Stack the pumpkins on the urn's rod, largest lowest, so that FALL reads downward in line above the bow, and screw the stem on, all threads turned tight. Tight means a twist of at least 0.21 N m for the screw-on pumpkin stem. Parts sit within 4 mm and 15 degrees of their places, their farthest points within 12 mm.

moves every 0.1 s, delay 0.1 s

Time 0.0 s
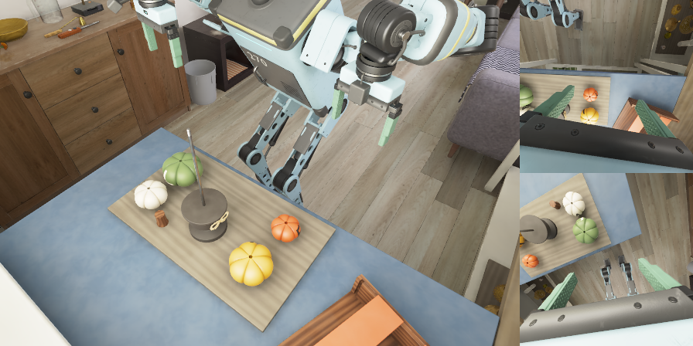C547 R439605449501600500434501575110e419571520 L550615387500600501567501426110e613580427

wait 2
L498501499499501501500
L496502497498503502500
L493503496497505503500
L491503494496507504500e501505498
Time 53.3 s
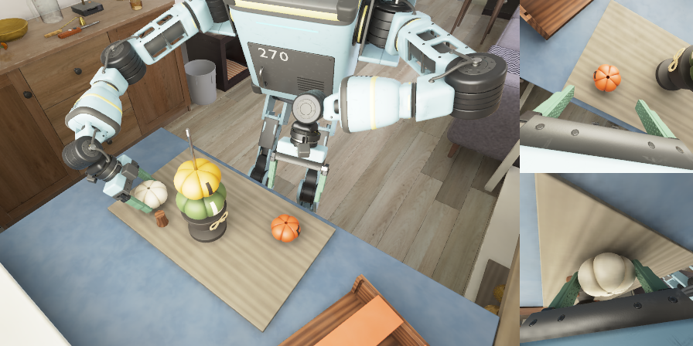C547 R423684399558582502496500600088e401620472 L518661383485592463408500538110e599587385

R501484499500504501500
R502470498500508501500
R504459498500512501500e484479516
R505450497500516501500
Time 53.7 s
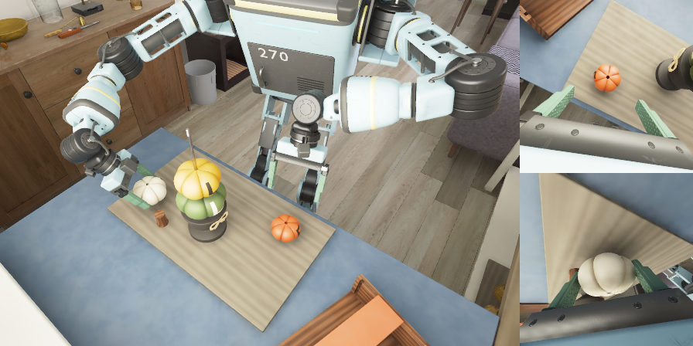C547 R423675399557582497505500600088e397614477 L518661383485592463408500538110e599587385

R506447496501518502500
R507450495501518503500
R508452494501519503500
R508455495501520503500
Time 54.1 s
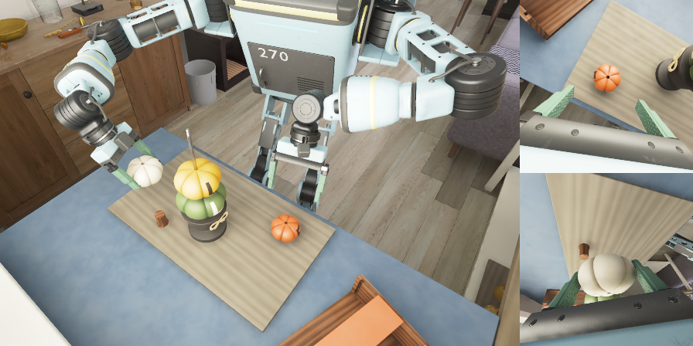C547 R426656397552584486527500596088e392607482 L518661383485592463408500538110e599587385

R508455495501520502500
R509455495501519502500
R508454494500519501500e498476502
R508454494499520500500
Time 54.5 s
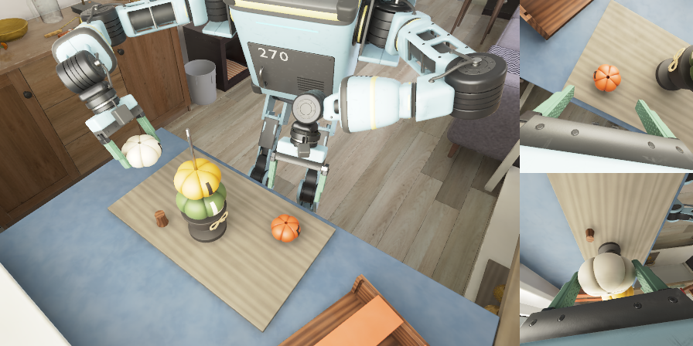C547 R430634395542586472556500583088e390595485 L518661383485592463408500538110e599587385

R508455495499520500500
R508456496498519499500
R509455495497519499500
R511456493497520498500
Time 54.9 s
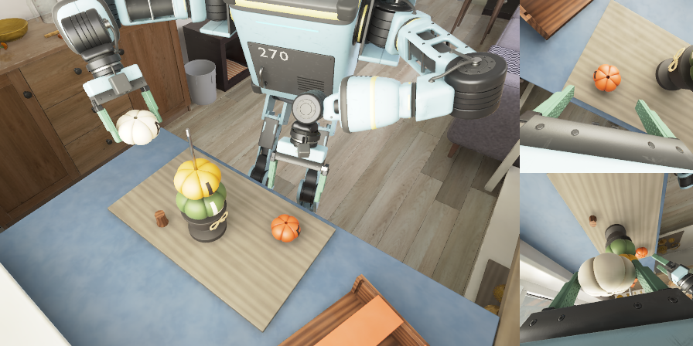C547 R433617393533586460575501566088e390589485 L518661383485592463408500538110e598587385

R514460491498519498500
R521468488498519498500e509477485
R529477484498519498500 Le499498500
R535487480498518499500
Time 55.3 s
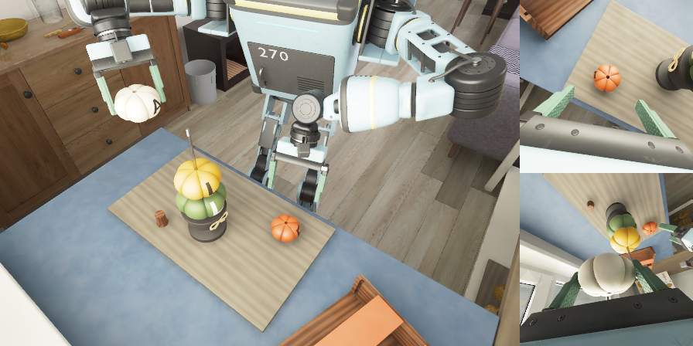C547 R441599388521583448592500538088e394578479 L518661383485592463408500538110e598587385

R538495478498516499500
R538502478499515499500
R535503480499513500500
R527503485499509500500
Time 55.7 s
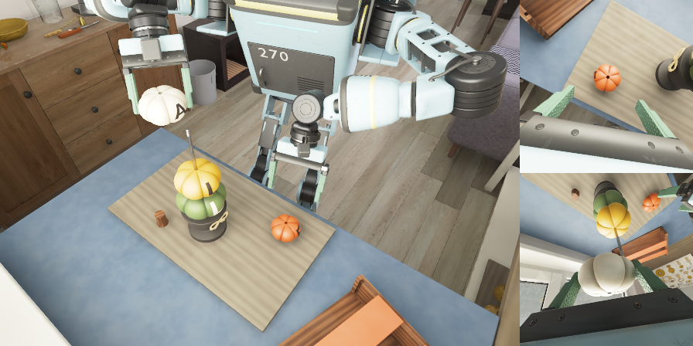C547 R457598379509582444599500516088e404572465 L518661383485592463408500538110e598586385

R517502491499506500500
R507500496
R502500499
hold
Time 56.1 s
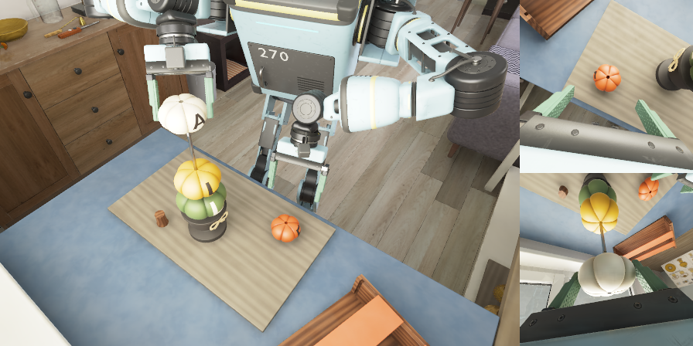C547 R463599376504582442600500508088e408572461 L518661383485592463408500538110e598586385

hold
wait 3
R501503500501500499500
R501507500501500498500
R501510500
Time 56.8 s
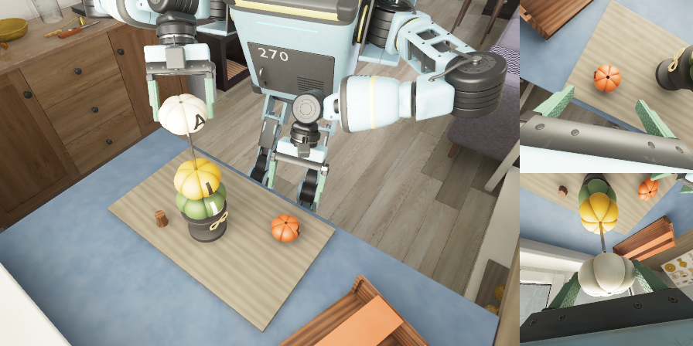C547 R463600376505582443600499509088e407572460 L518661383485592463408500538110e598586385

R500513500
R500520500
R500530500
R500540500e495517501
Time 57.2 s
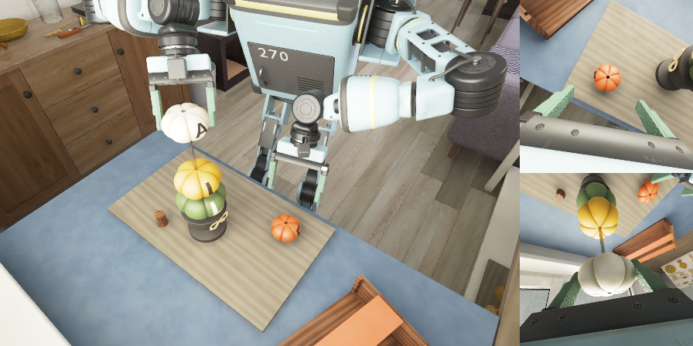C547 R464607376506582443600499509088e406577460 L518661383485592463408500538110e598586385

R500545500e495520501
R499540500e497518500
R500533500
R500521500
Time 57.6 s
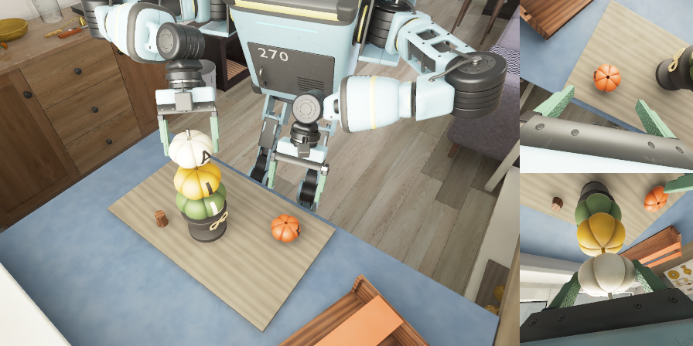C547 R463623376506582443600499509088e405583461 L518661383485592463408500538110e598586385

R500513500
R500505500
hold
hold
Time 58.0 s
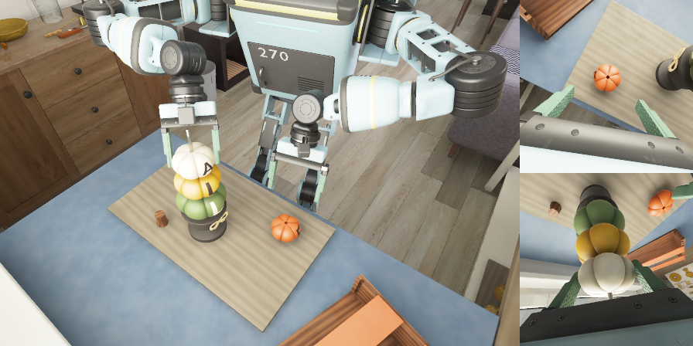C547 R463629376506582443600499509088e404586460 L518661383485592463408500538110e598586385

R500500500500500500522
hold
hold
hold
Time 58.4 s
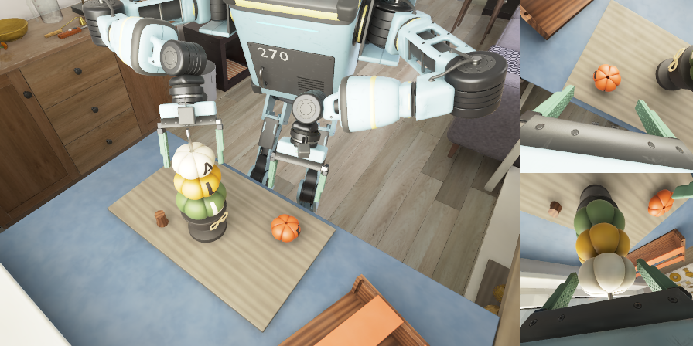C547 R463629376506582443600499509110e404587460 L518661383485592463408500538110e598586385

hold
hold
R500498506 L500505500500500500491
R499495515 L501512500
R497491527 L501522501500500501494
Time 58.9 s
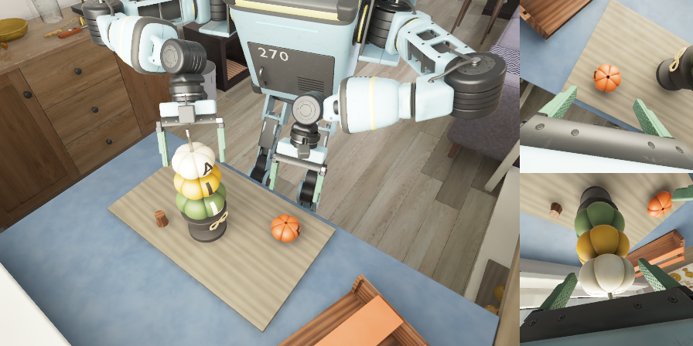C547 R463628379506582443600499509110e403586462 L519663383485592463408500538101e598588385

R496488537 L500528501
R494488544501499501500 L500525500e497513499
R490491545503497502500 L500516500e497506499
R482501532507494505500e487494524 L500508500
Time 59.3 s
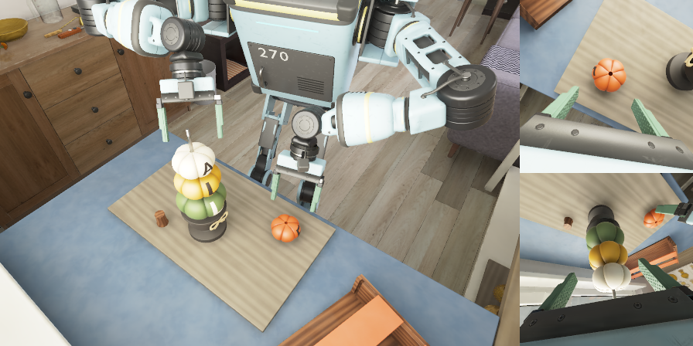C547 R460623396506583444599500510110e396584473 L519673383484592463408499538095e597593384

R474512517511490507500e492496517
R470520504513487508500
R470524497514487507500
R471527492514487507500
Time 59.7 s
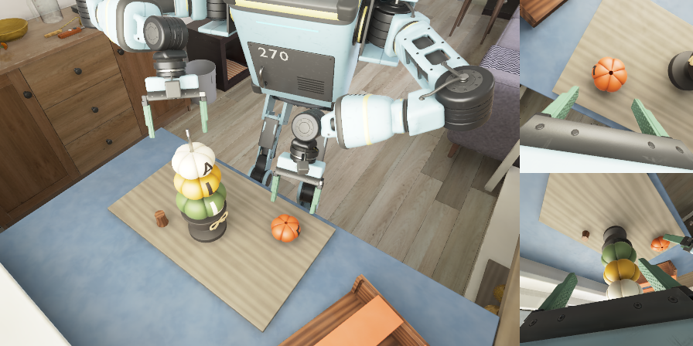C547 R448631400505592460596507528110e393584478 L519674383484592463408499538095e597594384

R473527488513486507500
R476530484513486506500
R478531481512486505500
R482534478512486504500
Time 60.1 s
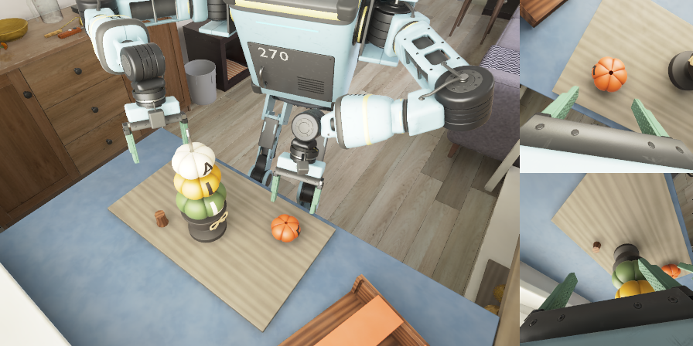C547 R438643393503598479587508548110e397588471 L519674383484592463408499538095e597593384

R485536476513486504500
R490536476512487503500
R494533477510488502500
R497524483507491502500
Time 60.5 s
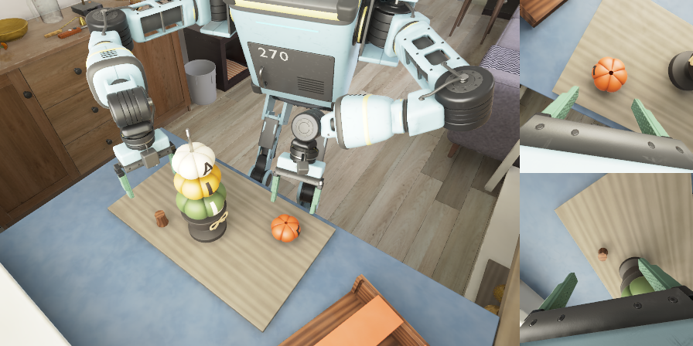C547 R433658383501600497576501565110e407594457 L519674383484592463408499538095e597593384

R498514490504495501500
R499506496502498500500
R499502498
R500500499
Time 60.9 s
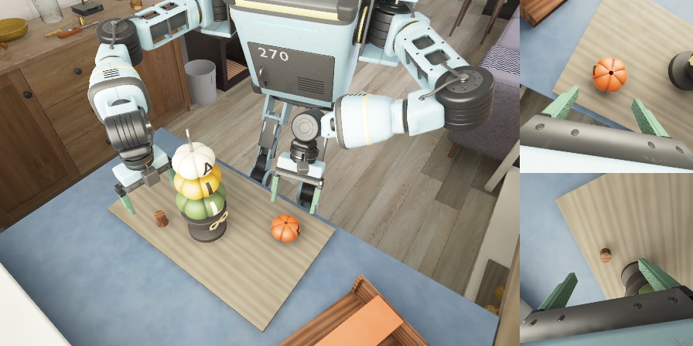C547 R432662380501600501573499569110e412597453 L519674383484592463408499538095e597593384

hold
hold
hold
hold
L499505498
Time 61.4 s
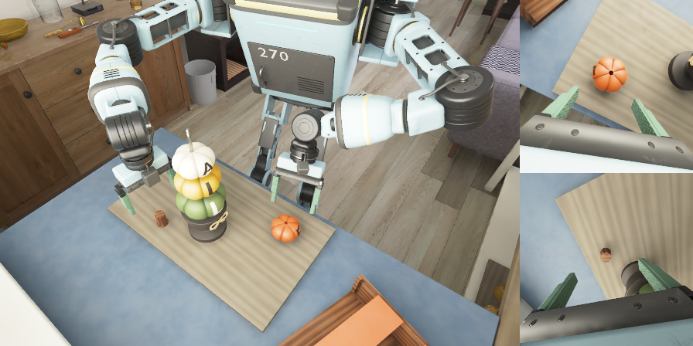C547 R433662380501600501573499569110e411597453 L519674383484592463408499538095e597593384

L498510495
L496518490
L494523487
L494521488
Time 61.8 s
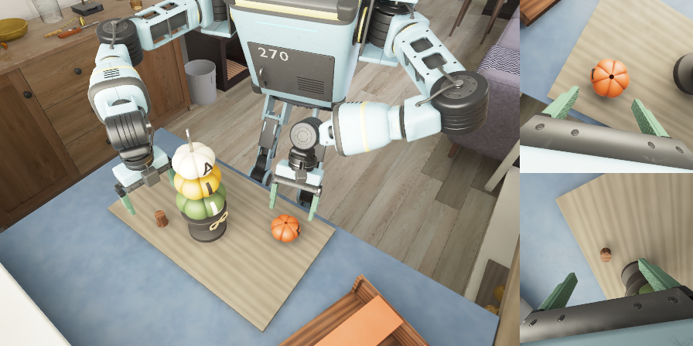C547 R433662380500600501573499569110e411597453 L517681380484592463407499538095e595598384

L495514491
L497509493
L498507495
L498504496
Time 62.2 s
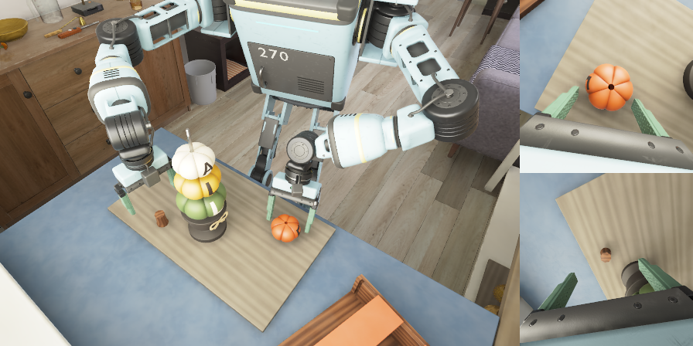C547 R433662380500600501573499569110e411597453 L516686376484592463408499538095e593601384

hold
L500499500
hold
L500500500500500500491
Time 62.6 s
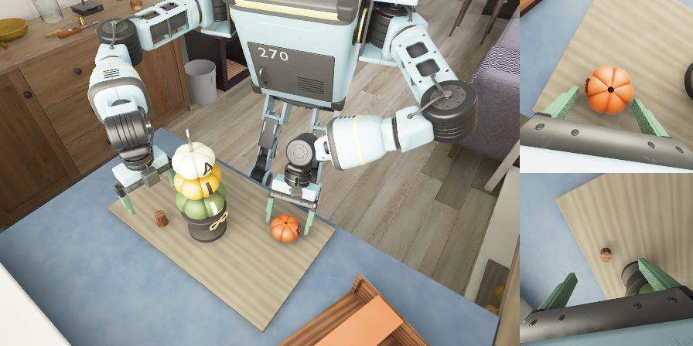C547 R433662380500600501573499569110e411597453 L515686376484592463408499538095e593601384

hold
L500500500501500500491
L500500500500500500491
L500500500500500500491
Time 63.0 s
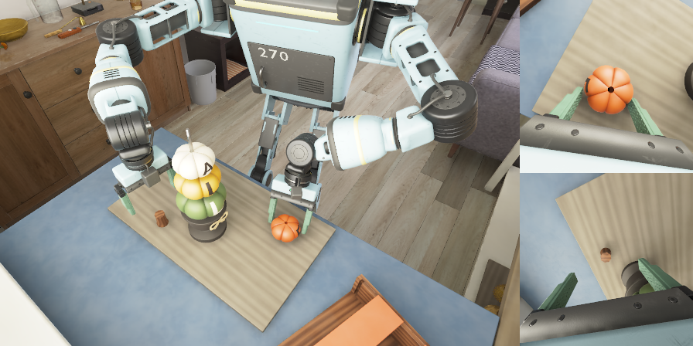C547 R433662380500600501573499569110e411597453 L515686376484592464408499538077e593601384

L500500501500500500491
L500500500500500500491
hold
hold
L500500500500500500491
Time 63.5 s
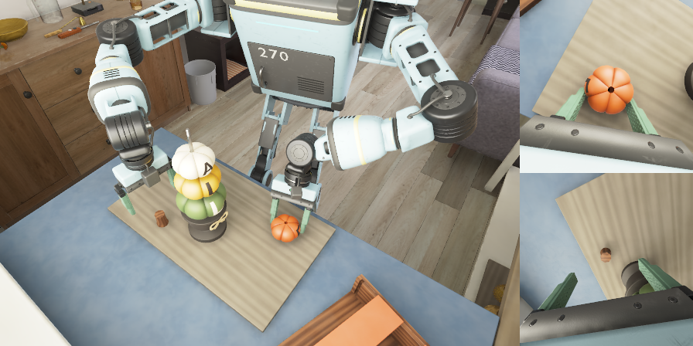C547 R433662380500600501573499569110e411597453 L515686376484592464408499538071e593601384

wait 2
L499494500e500493499
L498485500500501500500e501489499
L496472500500502500500e503482499
L495461501500502500500e504476499
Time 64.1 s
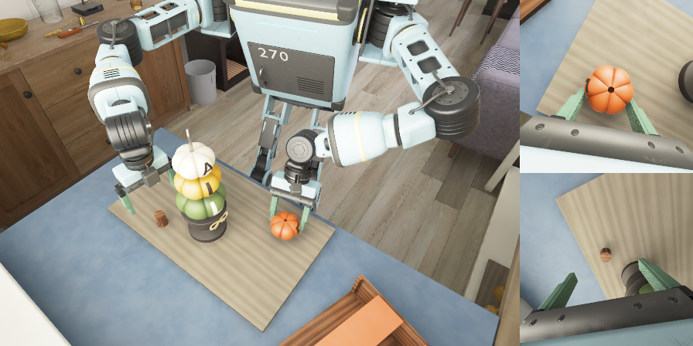C547 R433662380501600501573499569110e411597453 L515682376484592464408499539071e593599384

L492453501500503500500e502471500
L490449501500503500500e500470501
L488447500500503500500e499469502
L487448502501504500500e499473502
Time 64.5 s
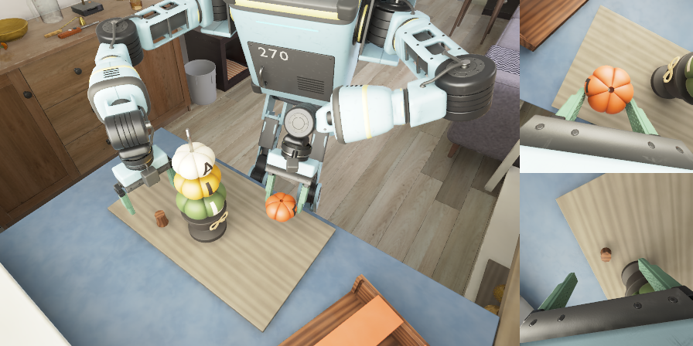C547 R433662380501600501573499569110e412596453 L511659376482592465410499544071e594584384

Re500498499 L485447502500505500500e497473503
L486449502500504500500e495474504
Re501496499 L484446501500504500500e493471506
L485450502501505500500e491475506
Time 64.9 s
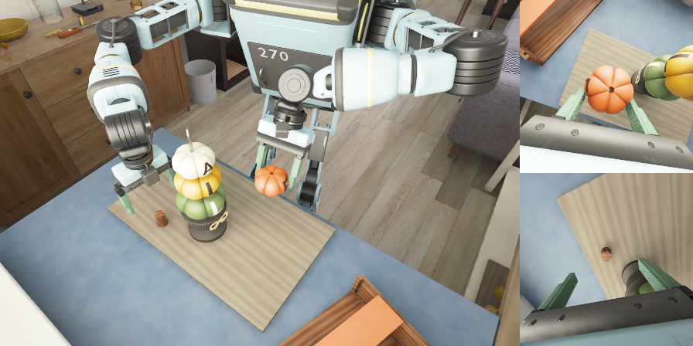C547 R433662380500600501573499569110e412596453 L504636377480592467413499550071e592573386

L484447501500505500500
L485448502499504500500
L483449502499504500500
L480452502500504500500
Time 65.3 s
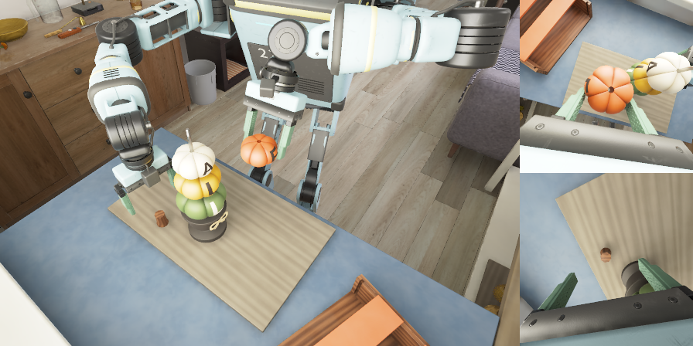C547 R433662380500600501573499569110e411596453 L499617377478592467416499555071e589565388

L472458503500505500500
L464468504500505501500
L459480505500504501500e462488509
L456490505499503500500
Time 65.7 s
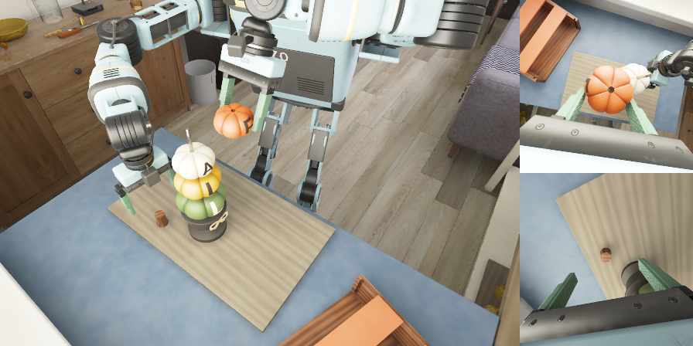C547 R433662380500600501573499569110e411596453 L483600379475592470421498561071e574557392

L457497505499503500500
L461503504
L471503503500502501500
L482503502
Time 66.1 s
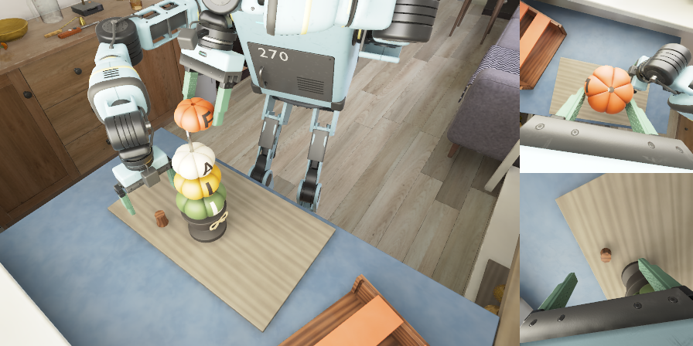C547 R432662380501600501573499569110e411596453 L467600381474592471423499564071e559557396

L492501501
hold
hold
hold
hold
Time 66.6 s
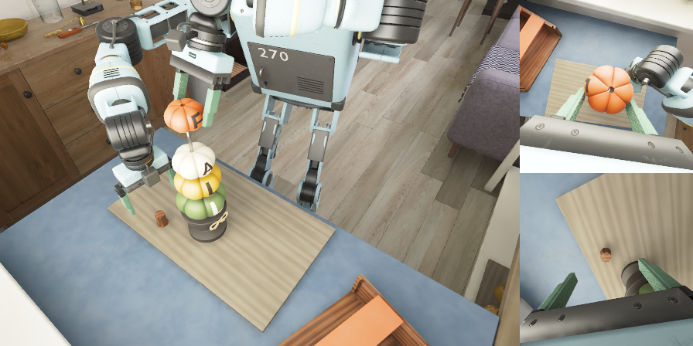C547 R433662380500600501573499569110e411596453 L465601381474592471423498564071e557558396

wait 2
L499503499499500500500
L499506499499501500500
L500509500
L500511500
L500518500
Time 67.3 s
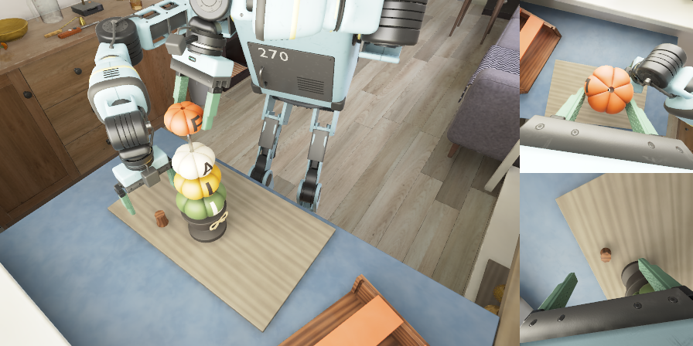C547 R433662380501600501573499569110e411596453 L465603381473592470424499565071e557559396

L500524499
L500526499
L500525500
L500519500
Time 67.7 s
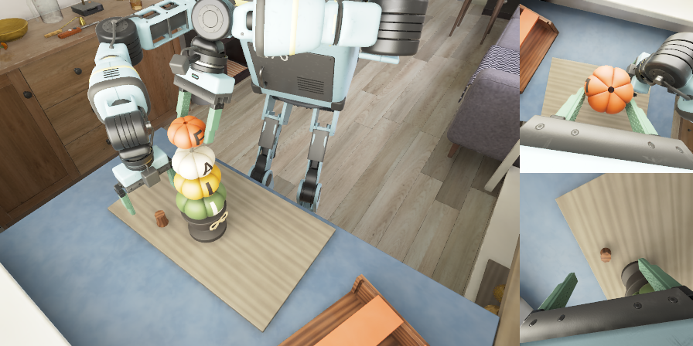C547 R433662380500600501573499569110e411596453 L465613381473592470424499565071e557564393

L500512500
hold
hold
L500500500500500499500
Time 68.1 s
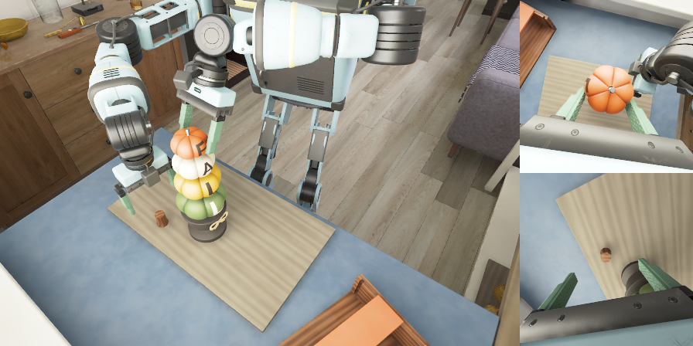C547 R433662380500600501573499569110e411596453 L465618381473592470424499565071e557566393

hold
hold
L500501500500500500539
hold
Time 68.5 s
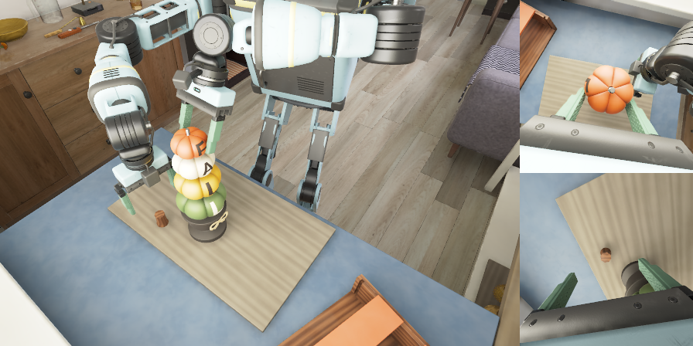C547 R433662380500600501573499569110e411596453 L465618381474592470424499565071e557565393

hold
hold
hold
hold
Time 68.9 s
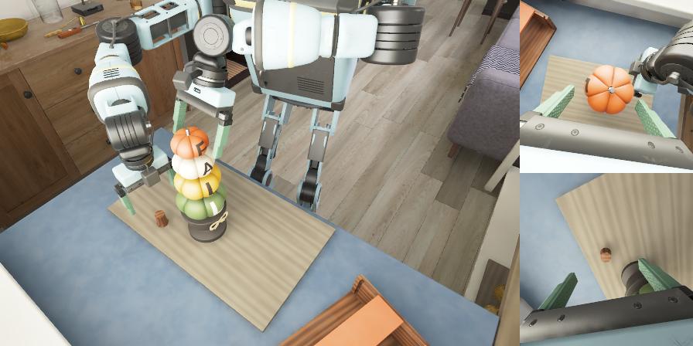C547 R433662380500600501573499569110e411596453 L465618381474592470424499565110e557566393

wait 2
R495502500500499501491 L504497505
R492506501 L509495511
R496519501499500500491 L518490520
R502530500 L524490528500501501500
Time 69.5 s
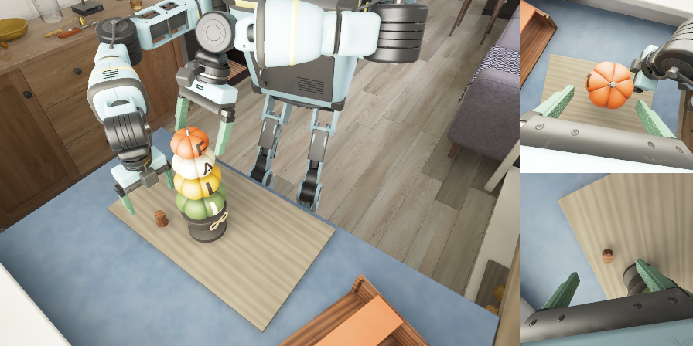C547 R431663380500600501572500569101e411596453 L466617383474592470424500565110e558564393

R505529499500500500491 L526499527499504504500e529492495
R505519499 L523513519499509507500e534502491
R503510499500500500491 L517526507498512509500e535516487
R501503499499500500500 L509535498497514511500
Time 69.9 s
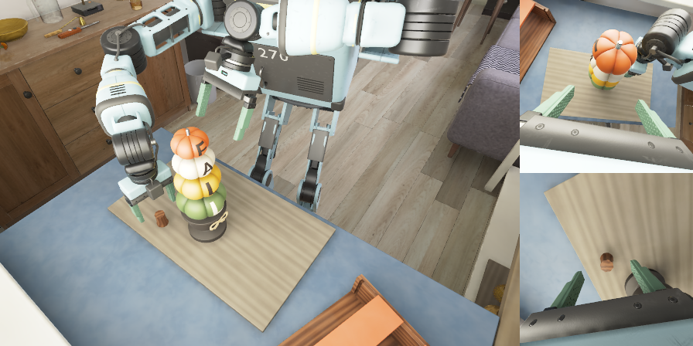C547 R432674380500600501572500569084e413602452 L477617393467590470428496570110e570562390

R500501500499500500491 L505543493496515512500
R499500500500500500500 L504544491495514513500
R500499500500500500492 L503545491494513513500
L502547490493513513500e525544495
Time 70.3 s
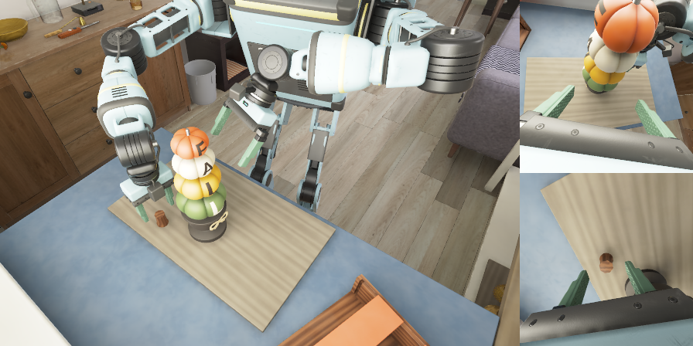C547 R432675380500600500572500569066e413602453 L480633391446580474445490583110e583577385

L500549489492513513500e523547498
L499550488492512513500e520553502
L497551488492511513500e518557506
L496551488491510513500e515559511
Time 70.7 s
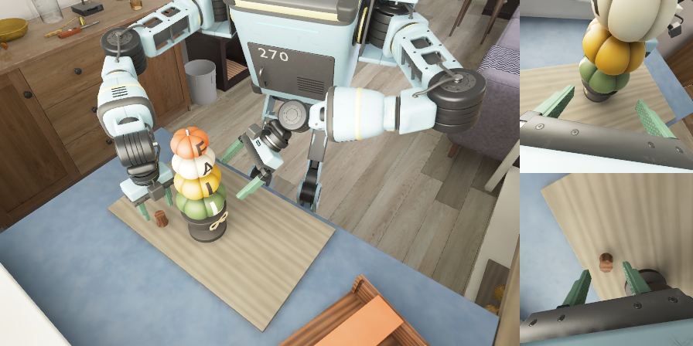C547 R432675380500600500572500569058e413602453 L479657386425563479466491593110e595603385

L496546491491509512500e514563516
L495540492492507510500e513566523
L497531492494504508500e510555524
L498520494496502505500e505535518
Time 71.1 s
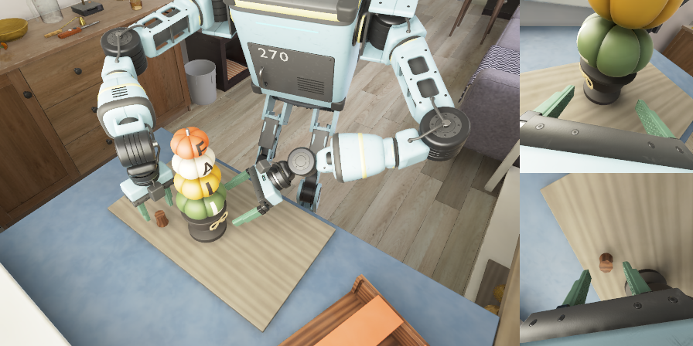C547 R433675380500600500572500569058e412602453 L478676383414547482478497598110e600628393

L499511497498501503500e502519511
Le501510506
L499500498
L499500499500500500500
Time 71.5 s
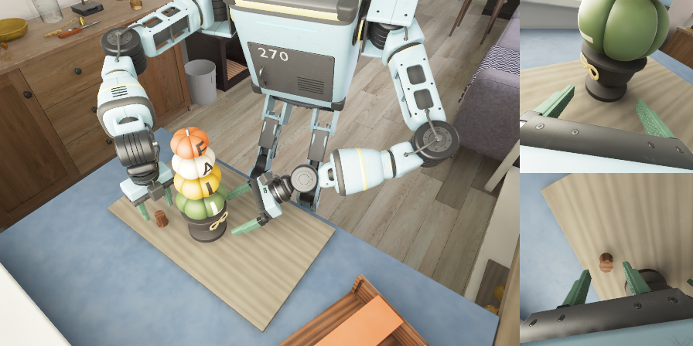C547 R432675380500600500572500569058e413602453 L478680381412543482480499598110e600634396

Le501503502
hold
hold
hold
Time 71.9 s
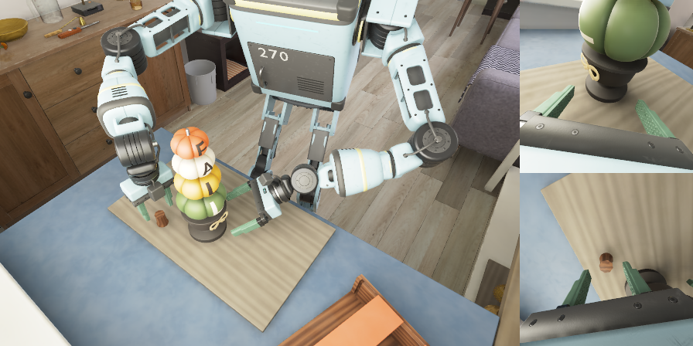C547 R433675380500600500572500569058e413602453 L477680381412543482480499598110e600635397

R500505500
R499511500
R499518500
R500521500501500499500
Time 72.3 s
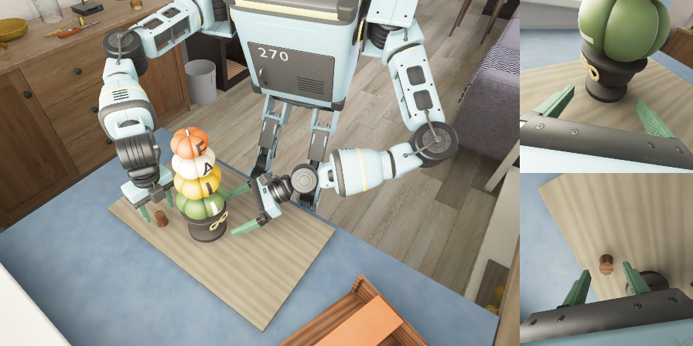C547 R432678380500600500572500569058e413603452 L477680381412543482480499598110e600635397

R500518500
R500512500
R500506500
hold
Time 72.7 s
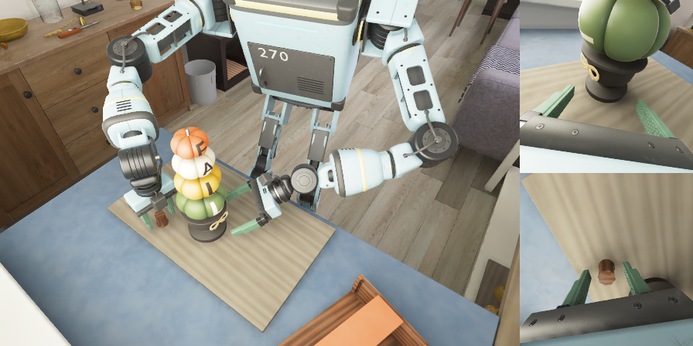C547 R432685380501600501572499569058e415608452 L477680381412543482480499598110e600635396

hold
R500500500500500500491
hold
R500500500500500500491
hold
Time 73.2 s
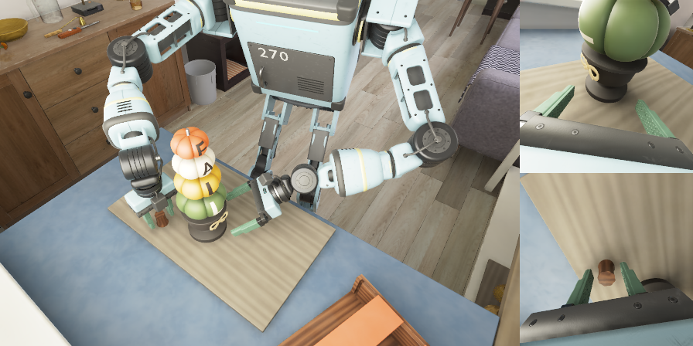C547 R432685380501600501572499569042e415608452 L477680381412543482480499598110e600635396

R500500500500500500491
hold
R500500500500500500491
hold
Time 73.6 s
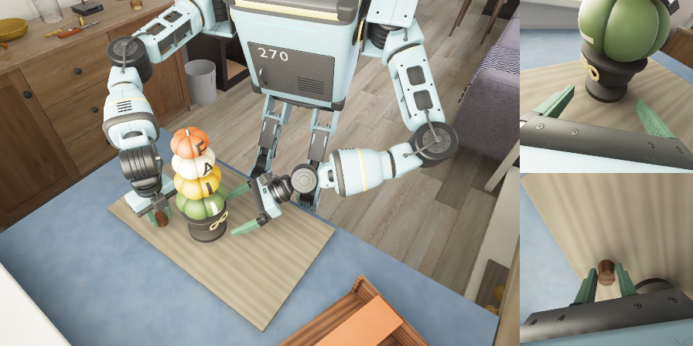C547 R432685380501600501572499569026e415608452 L477680381412543482480499598110e600635397

R500500500500500500491
hold
hold
hold
R500493500
